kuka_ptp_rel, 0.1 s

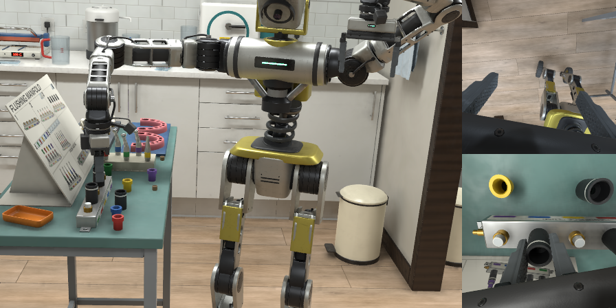R joints 93 65 -108 89 -88 74 -98, 456 -388 64, 0 0 -100, 84 54 0, 29. L joints -13 130 42 106 135 -98 39, 338 272 389, 0 0 -100, 0 -100 0, 110. Torso joints 474. Base. Camera 1832 333 626, -92 -24 -30, -27 96 5

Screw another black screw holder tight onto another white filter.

R: PTP_REL {A1 -0.36, A2 -0.02, A3 0.49, A4 -0.03, A5 -0.19, A6 0.22, A7 12.84}
R: GRIP(0.1)
